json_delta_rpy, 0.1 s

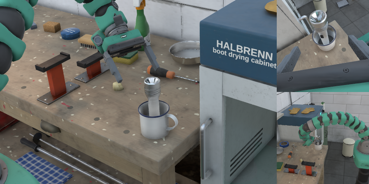R 575 -34 161, -27 -73 -63, -94 35 1, 110. Camera -278 -814 769, 64 58 -50, 64 -76 -8

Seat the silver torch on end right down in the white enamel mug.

{"arm": {"position": {"x": 1.2, "y": 1.6, "z": 1.8}}}
